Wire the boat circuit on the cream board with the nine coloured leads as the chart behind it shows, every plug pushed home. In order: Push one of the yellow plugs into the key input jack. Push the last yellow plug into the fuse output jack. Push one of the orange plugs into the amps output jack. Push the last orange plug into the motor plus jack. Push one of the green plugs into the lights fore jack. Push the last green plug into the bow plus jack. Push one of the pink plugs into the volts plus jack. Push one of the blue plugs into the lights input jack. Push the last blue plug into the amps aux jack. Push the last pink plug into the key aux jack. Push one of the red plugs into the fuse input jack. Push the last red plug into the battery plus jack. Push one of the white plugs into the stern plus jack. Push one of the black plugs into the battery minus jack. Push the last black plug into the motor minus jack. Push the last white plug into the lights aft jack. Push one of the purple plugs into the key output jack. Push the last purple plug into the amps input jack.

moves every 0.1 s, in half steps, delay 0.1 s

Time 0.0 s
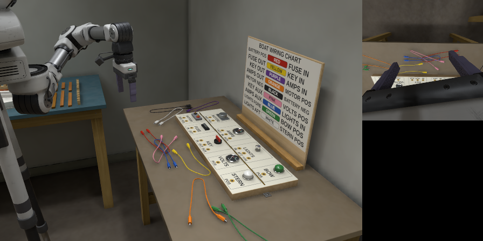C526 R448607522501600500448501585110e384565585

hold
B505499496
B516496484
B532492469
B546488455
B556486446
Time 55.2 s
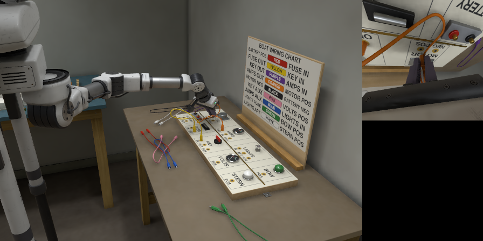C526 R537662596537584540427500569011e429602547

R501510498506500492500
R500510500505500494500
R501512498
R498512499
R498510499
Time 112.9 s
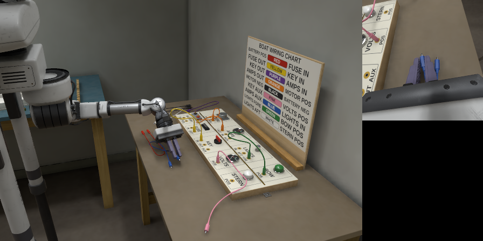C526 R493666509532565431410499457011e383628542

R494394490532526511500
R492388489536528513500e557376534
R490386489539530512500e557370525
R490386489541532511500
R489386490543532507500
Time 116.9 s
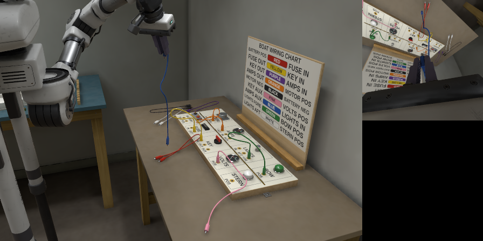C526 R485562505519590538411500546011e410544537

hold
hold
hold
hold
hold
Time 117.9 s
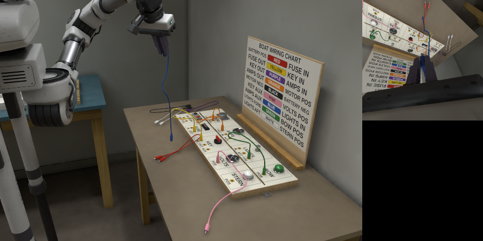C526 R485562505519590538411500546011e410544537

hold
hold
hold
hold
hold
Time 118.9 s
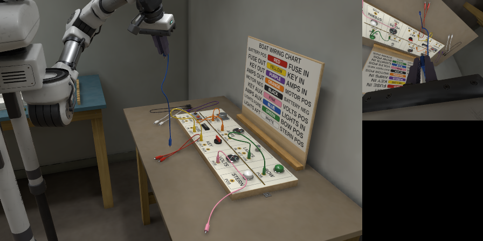C526 R485562505519590538411500546011e410544537

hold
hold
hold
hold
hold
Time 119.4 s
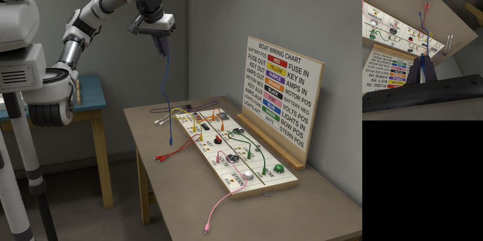C526 R485562505519590538411500546011e410544537

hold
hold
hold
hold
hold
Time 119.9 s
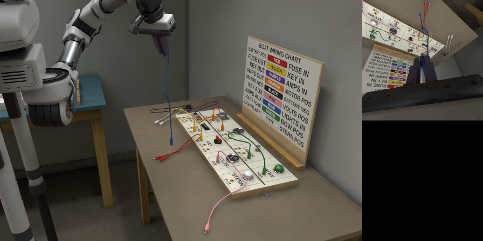C526 R485562505519590538411500546011e410544537

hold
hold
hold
R495504487500502500500
R490512471502504501500
R483534448503510499500
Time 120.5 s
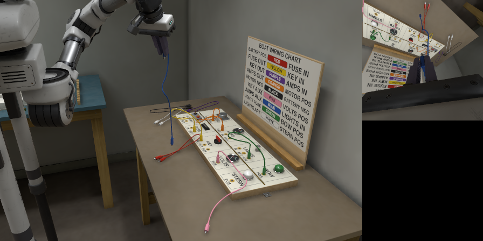C526 R484563503520590538411500546011e410544537

R480556435503514499500
R487578439504518497500
R501590456504520497500
R523596489504520497500
R542596518504522497500e508554526
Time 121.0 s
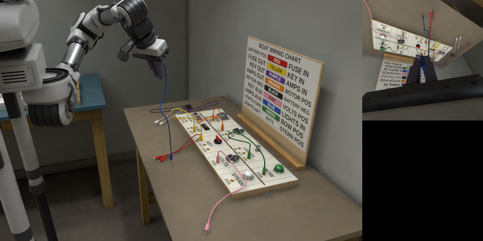C526 R482580490527588538419500558011e413547539

R559596544504522495500e500564529
R566596556504522495500e494570531
R571596560504522495500e492572530
R571596560505522494500e492572525
R571598560505522494500e491570523
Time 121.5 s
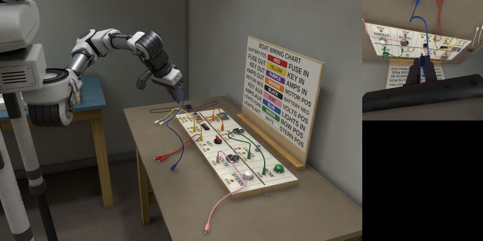C526 R497604502536586535431499572011e414563546

R572598563503520493500e491570518
R572596563503520493500e493568514
R574594562503522493500e500564509
R582584557505522494500
R592572553505522494500
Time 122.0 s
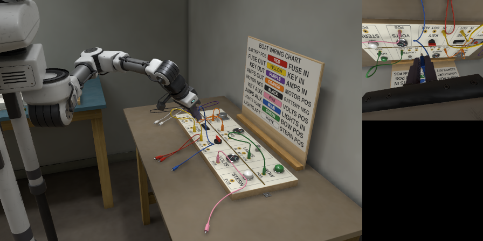C526 R515629516546584530446500584011e413580550

R607554545503522493500e544546497
R616540540503522493500e558534490
R623532534503520493500e572526484
R620532531503520495500e571528481
R602534527503516495500
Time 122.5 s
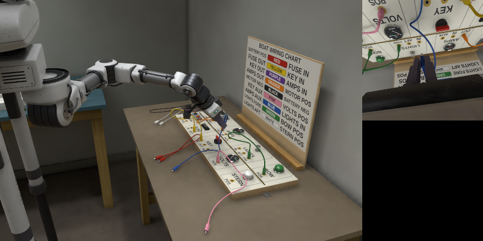C526 R542641525555581523462499593011e425590549

R578542522503512495500
R549554514502508496500
R524564509e515536492
R508564506e504530495
R503556504e502526496
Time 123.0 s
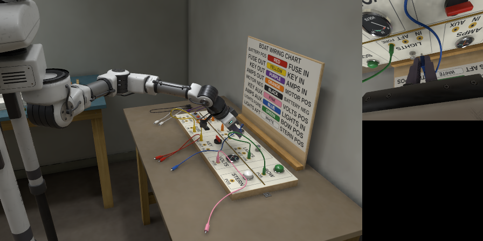C526 R557655528558579519470499596011e436599545

R502540501e499522497
R500526500e498512499
R499512502
hold
hold
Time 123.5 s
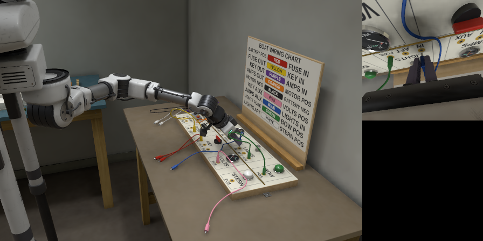C526 R557663528558579519470499595011e436604544

R500498500
hold
hold
hold
hold
R500506500499500497500
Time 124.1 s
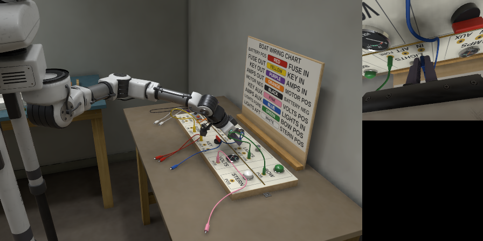C526 R557662528558579519470499595011e436603544

R502512501
R499516502
R500514500
R500512500
R500510500499500502500
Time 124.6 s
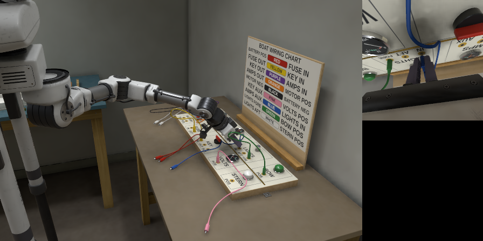C526 R557665528559579519470500595011e436605544

R498512499
R498516499
R498520499
R498520499
hold
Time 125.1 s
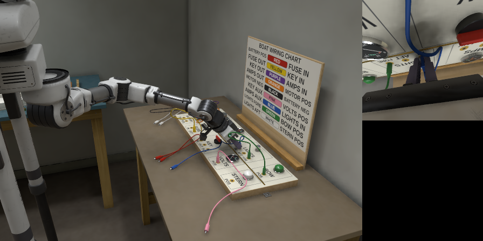C526 R557667528559578518470500595011e436607544

hold
R500510500
R500504500499500502512
hold
R500502500
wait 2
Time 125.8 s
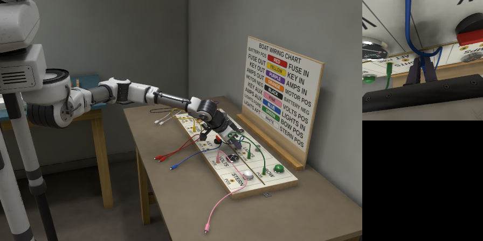C526 R557667528559578518470500595011e436607544

hold
hold
R496494500
R490486497
R481472493501500503500e489474508
R473460492499498506500
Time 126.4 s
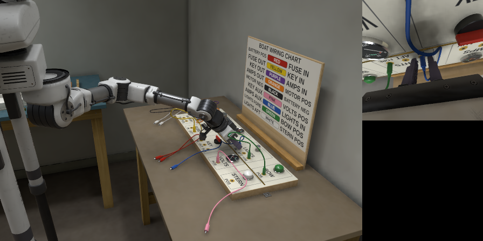C526 R556666528559579518470500595023e435607544

R473442492496496513500
R475432492491492524500
R472424489487488536500
R466428484482484547500
R449446478478482551500
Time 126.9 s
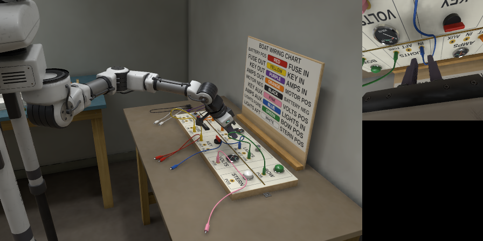C526 R549652526545588517465500594023e436595545

R432468472474482554500e533456482
R414488470474480554500
R406496470472480553500
R402502469469480552500
R400502468466480552500e494514504
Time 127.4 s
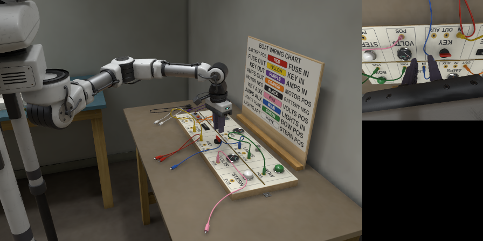C526 R532644520501600501450499587023e443587541

R400502468466480552500e491502505
R402502469465480550500e480492508
R404504470464480547500e472490511
R406506470462480546500e472488511
R417518474465482541500e472502511
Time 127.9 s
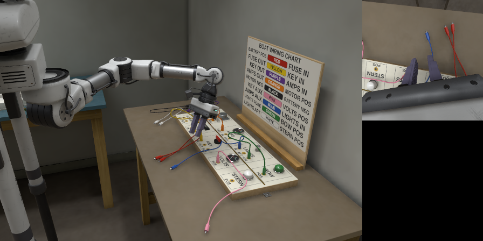C526 R507644512462588470437499577023e439587543

R432532481469484532500e474522512
R453556487479490521500
R472572493488494512500
R488578497
R496572500
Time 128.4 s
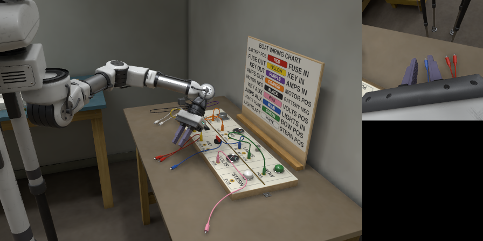C526 R492654507448568448429499570023e434593546

R500554500
R502534501e506512496
R502516501
hold
hold
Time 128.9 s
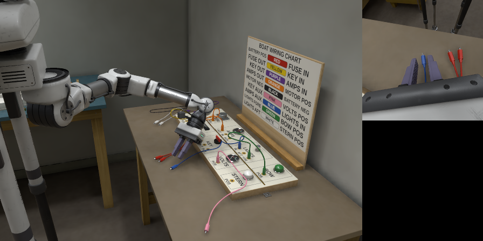C526 R491666507448567447428499570023e435600545

hold
R497506496
R495514493499502502500
R491524487499504502500
R488532483500506500500
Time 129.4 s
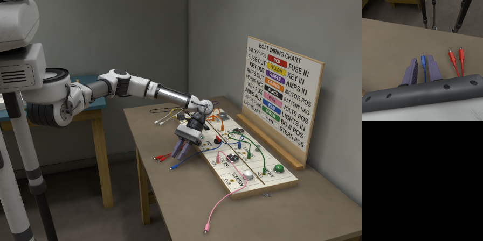C526 R491667506447567448429499570023e435600545

R489532486
R493526492500502500500
R497518496
R501514498
R500510500
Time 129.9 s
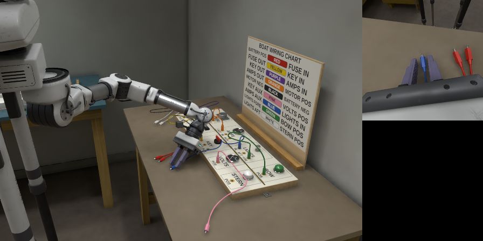C526 R489674504445566449431499572023e435604544

R500508500
hold
R500504500500500500477
hold
hold
hold
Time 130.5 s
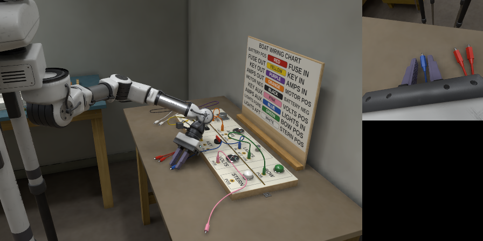C526 R489675504445566449431499572023e436605544

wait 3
R501504498501500498500
hold
hold
R503490499
R504474500e498480504
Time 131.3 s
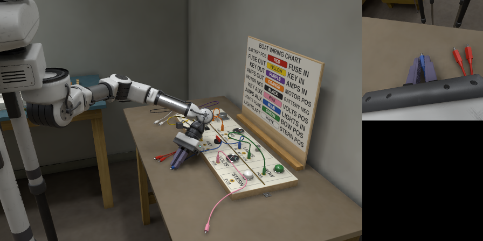C526 R489675504445566449431498572011e436605544

R505444504502500496500e494458508
R507420508504498495500
R511406510512496488500
R515406511520494481500
R527420526529492472500
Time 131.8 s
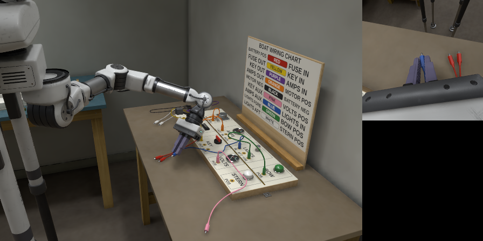C526 R491658506451573452430499571011e433595546

R546438544536490466500e474422503
R567456563540490462500e487424496
R582464575543490461500
R587466582545488462500
R591466583547488462500
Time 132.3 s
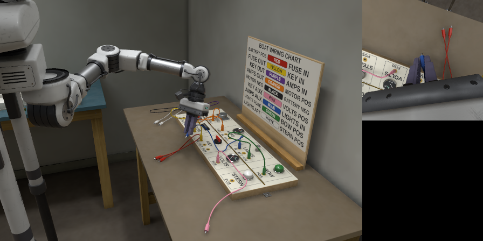C526 R506645519480595477424499565011e428577546

R590468585548488465500e514454485
R592468586548488465500e520454481
R592468586548488465500
R592468586549488466500
R587474582551490467500
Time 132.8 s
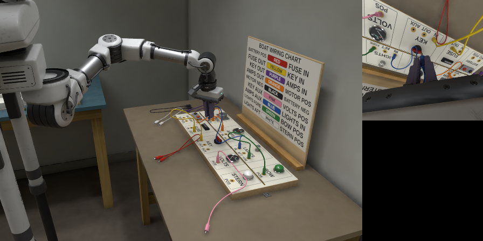C526 R528636540510598517417499556011e432567542

R582486570550490469500e535508488
R575516543547490471500e543528489
R566550514541490475500e553538486
R549576495533492482500e555538482
R533584487521494488500e547544485
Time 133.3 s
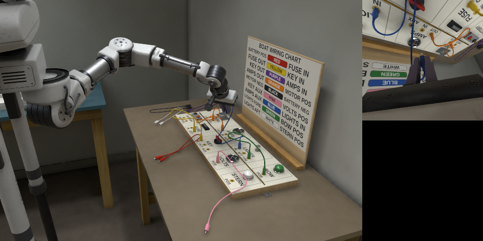C526 R547639552529579554412499548011e442569539

R515584487512498494500e533544491
R505576494e519542498
R500564500501500498500e511536501
R500556500e509532500
R500540500
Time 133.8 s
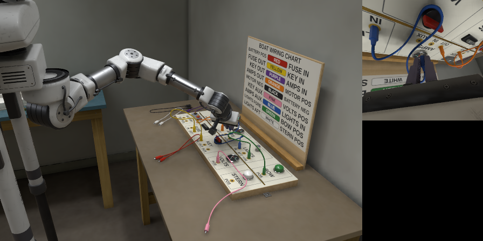C526 R550657550531574560412500547011e450579537

R500526500
hold
R500504500
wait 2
R500506500
R500514500501500503500
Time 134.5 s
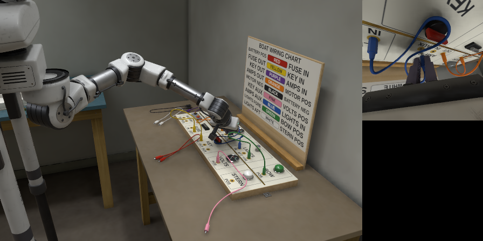C526 R550662550531574560412500547011e451583537

R500516500
R500514500
R498510499
R499510497
R499512497497500501500
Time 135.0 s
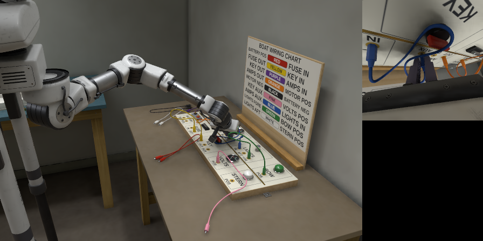C526 R550665550531574560412499547011e452585536

R499518497
R498520499
R498520499
R499516497
hold
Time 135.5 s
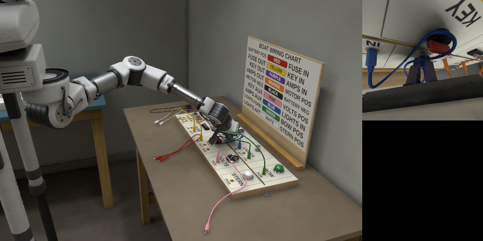C526 R550667550531574560412499547011e452586536

hold
R498510499497500501500
R498504499499500502512
R500502500
hold
hold
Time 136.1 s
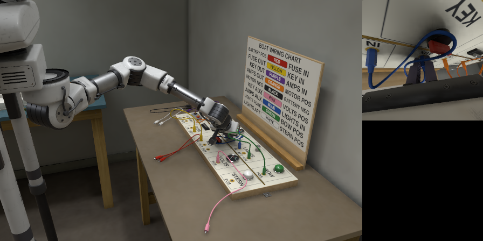C526 R550667550531574560412498547011e452586536

hold
hold
R498498499
R496494494e501486498
R494488488
R491474478498500499500
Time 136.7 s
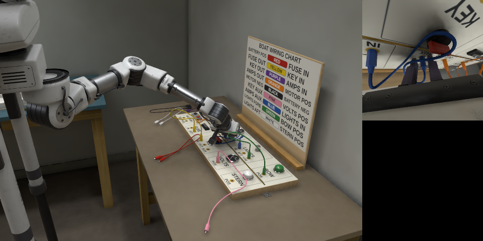C526 R550667550530574560412498547023e452586536

R486462469496498500500
R483440452491498505500
R482426436482498509500e493452497
R478424416471496515500e494452495
R471430402462494519500e496462494
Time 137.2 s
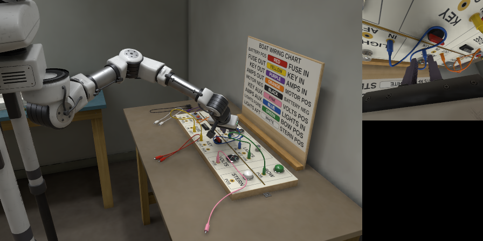C526 R547655540528578556411499546023e450578536

R463450392455492520500e497480496
R458466384452492521500e498494499
R451476379451492523500e499506502
R449476374451492523500e501514503
R448478373450490521500e499524506
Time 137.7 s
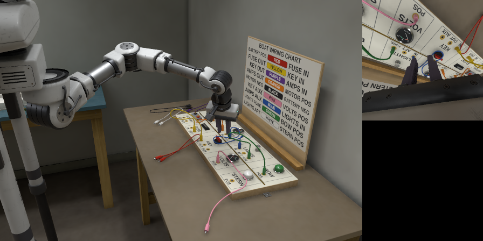C526 R537643514510596525409499540023e449573536

R448480373448490520500e502526505
R451486375448492520500
R458496376448492520500
R465510374449492518500
R470524373449492518500e514574498
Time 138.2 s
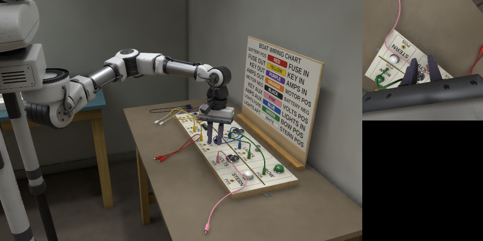C526 R525639483493598483406499534023e449580537

R474534374450492516500
R477538376448490515500
R480540380449490513500e509604486
R482544385452492512500e503598484
R484550395462494511500
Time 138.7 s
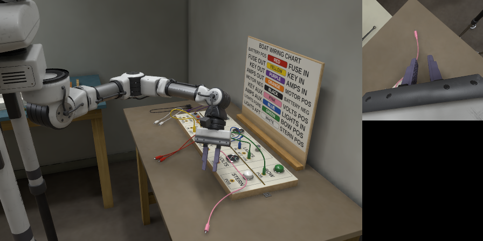C526 R518647452484581443404499527023e452602536

R487560407472496509500
R492566425482498505500
R494566442
R498552462498498499500
R499534475
